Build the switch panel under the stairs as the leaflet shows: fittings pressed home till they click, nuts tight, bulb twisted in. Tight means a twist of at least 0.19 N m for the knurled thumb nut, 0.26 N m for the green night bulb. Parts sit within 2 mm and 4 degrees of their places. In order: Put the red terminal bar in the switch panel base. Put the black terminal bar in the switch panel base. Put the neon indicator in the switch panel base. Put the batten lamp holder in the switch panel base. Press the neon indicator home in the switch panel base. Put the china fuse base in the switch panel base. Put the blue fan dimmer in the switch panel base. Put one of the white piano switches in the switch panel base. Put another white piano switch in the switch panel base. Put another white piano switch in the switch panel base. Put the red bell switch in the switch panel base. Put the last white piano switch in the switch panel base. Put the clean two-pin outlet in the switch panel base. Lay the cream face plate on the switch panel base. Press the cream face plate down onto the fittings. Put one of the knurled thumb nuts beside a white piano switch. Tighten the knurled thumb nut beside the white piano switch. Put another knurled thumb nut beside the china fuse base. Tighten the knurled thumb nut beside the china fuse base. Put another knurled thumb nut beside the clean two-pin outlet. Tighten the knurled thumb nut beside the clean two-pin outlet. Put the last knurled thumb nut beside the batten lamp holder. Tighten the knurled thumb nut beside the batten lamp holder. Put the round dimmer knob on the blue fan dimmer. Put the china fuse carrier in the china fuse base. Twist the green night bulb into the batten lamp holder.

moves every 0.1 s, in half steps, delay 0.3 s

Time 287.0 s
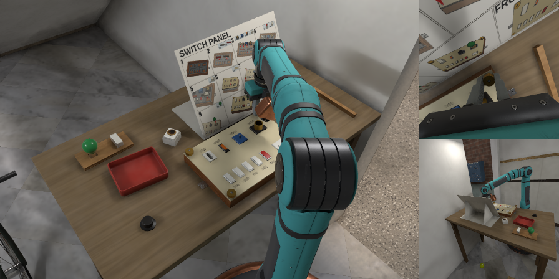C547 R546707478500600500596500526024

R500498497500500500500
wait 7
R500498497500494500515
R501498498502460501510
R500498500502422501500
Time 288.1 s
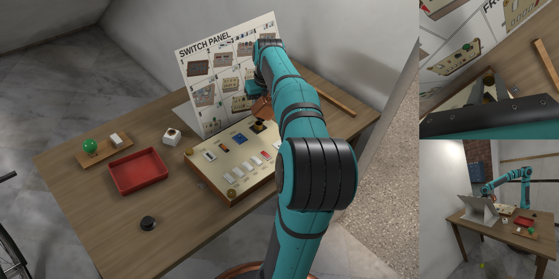C547 R546707478500600500597500524024

R501496498502390501500
R501496498500376500500
R501498498501370498500
R500498497501368498500
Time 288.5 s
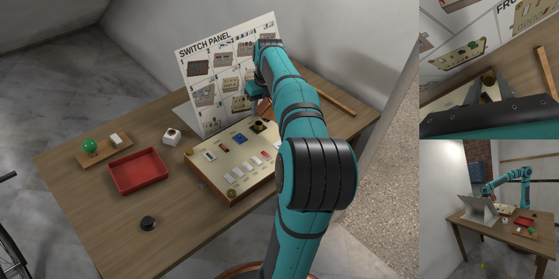C547 R546707479500600500586500550034

R500498497501368498500
R500496497500366500500
R500496497500366500500
R500498497500366500500
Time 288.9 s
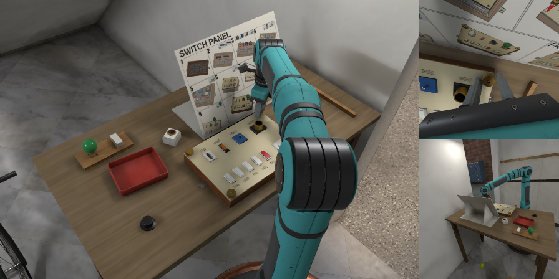C547 R546707479500600500534500594034

R500498497501368498500
R500498497501368498500
R501496498502368501500
R501496498502368501500
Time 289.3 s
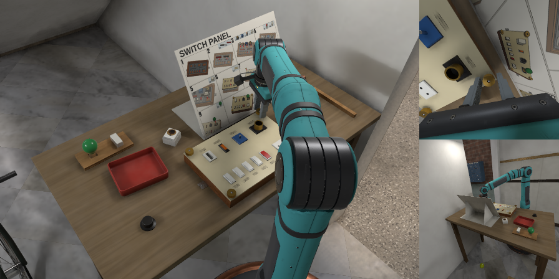C547 R546707479500600499446500584034

R501498498502374501500
R500498497500412500500
R501498496500462500481
R500496497500532500500
